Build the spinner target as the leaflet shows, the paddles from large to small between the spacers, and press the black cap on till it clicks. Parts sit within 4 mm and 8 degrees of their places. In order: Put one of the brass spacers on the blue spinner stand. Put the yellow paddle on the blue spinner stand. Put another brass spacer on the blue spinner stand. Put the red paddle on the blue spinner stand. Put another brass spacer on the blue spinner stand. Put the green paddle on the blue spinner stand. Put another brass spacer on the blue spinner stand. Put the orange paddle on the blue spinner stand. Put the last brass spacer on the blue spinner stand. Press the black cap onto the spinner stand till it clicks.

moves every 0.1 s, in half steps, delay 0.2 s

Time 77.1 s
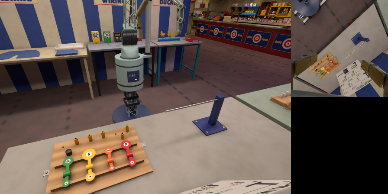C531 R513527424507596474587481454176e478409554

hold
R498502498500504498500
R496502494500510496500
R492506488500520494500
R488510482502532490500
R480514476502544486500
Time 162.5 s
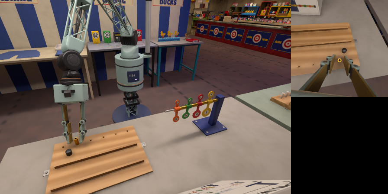C531 R420627368504589455400500490038e434465484

hold
hold
hold
hold
hold
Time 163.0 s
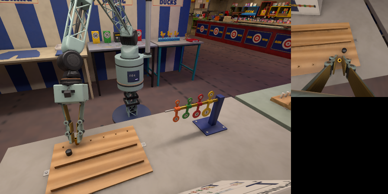C531 R420627368504589455400500490015e434465484

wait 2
R500490500
R502476500500500498500
R510456502502500494500
R522446502504500488500
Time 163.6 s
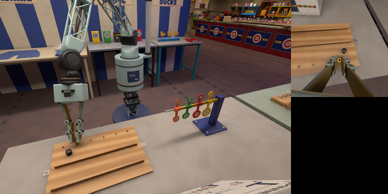C531 R420626368504589455400500490014e434465484

R548450502512500474500
R578460500518500458500
R600468500520498444500
R612468501520496434500
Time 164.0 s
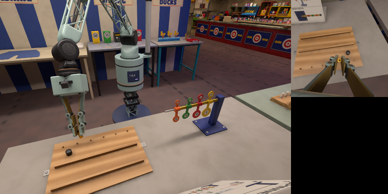C531 R428616368515590460401513492014e434460488

R614470501520496430500
R616472501522498428500
R616472501520498428500
R614472501520498426500
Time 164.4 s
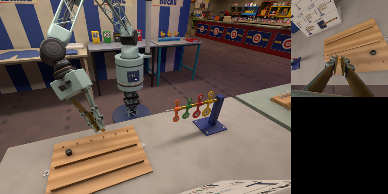C531 R451609369551582474415552498014e431467483

R614472501520498426500
R614472503520498426500
R616472503520500428500
R612472503520500430500
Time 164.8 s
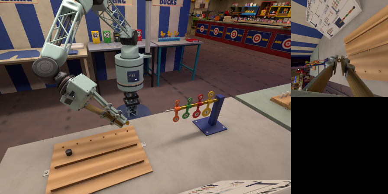C531 R476603369583555486446584509014e428483474

R600478506516500442500
R586484510512500456500
R566492512506500474500
R542500512502500488500
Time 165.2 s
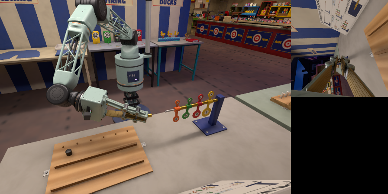C531 R498597370598519491483596522014e432501465

R520500508
hold
hold
hold
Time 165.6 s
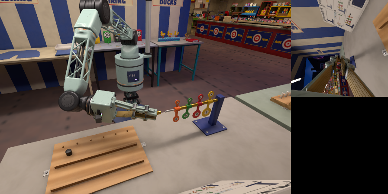C531 R506597372599511491492597524014e436504463

R506502502
R514502504
R520502506
R524502508
